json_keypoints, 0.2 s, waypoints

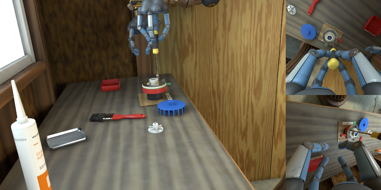R 633 -529 1142, 5 42 -91, 77 56 31, 53, tips 0 -36 178, 37 0 179, 0 36 179, -36 0 179. L 599 -351 1224, 0 0 -100, 91 -40 0, 27, tips 0 23 178, 23 0 178, 0 -23 179, -23 1 177. Base. Camera 863 868 1383, -14 -94 -32, -98 18 -9
{"right": {"points": [626.6, -579.3, 1251.0, 604.6, -549.2, 1131.3, 660.8, -508.1, 1153.6], "thumb": [0.0, -36.3, 178.3], "index": [36.5, -0.4, 178.8], "middle": [0.1, 36.4, 178.6], "ring": [-36.3, -0.4, 179.0]}, "left": {"points": [598.9, -351.7, 1344.3, 621.0, -360.9, 1224.3, 577.9, -341.8, 1224.2], "thumb": [0.0, 23.4, 178.3], "index": [22.7, 0.2, 178.1], "middle": [0.0, -23.4, 178.6], "ring": [-22.6, 0.5, 177.3]}, "base": [0.0, 0.0, 0.000]}

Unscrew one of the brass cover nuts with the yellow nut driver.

{"right": {"points": [626.5, -579.3, 1250.9, 604.5, -549.3, 1131.1, 660.8, -508.1, 1153.4], "thumb": [0.0, -35.9, 178.2], "index": [36.5, -0.3, 178.9], "middle": [0.2, 36.3, 178.7], "ring": [-36.0, -0.4, 178.6]}, "left": {"points": [600.1, -352.8, 1345.1, 616.0, -352.4, 1225.2, 584.6, -351.9, 1225.1], "thumb": [0.0, 10.9, 171.1], "index": [2.7, 0.2, 167.1], "middle": [0.0, -2.4, 166.6], "ring": [-5.6, -0.5, 167.3]}, "base": [0.0, 0.1, 0.000]}
